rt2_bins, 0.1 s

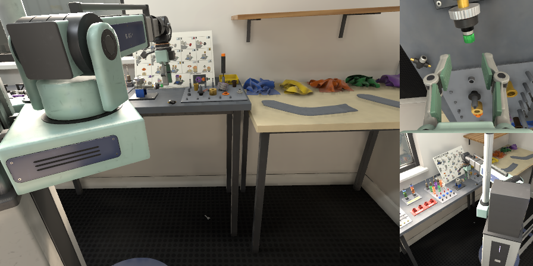R 396 457 926, 2 -5 -100, 60 80 -3, 43. Base. Camera 68 -543 1161, 39 81 -44, 89 -45 -5

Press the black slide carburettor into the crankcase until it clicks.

0 123 115 126 120 121 108 109 128 128 128
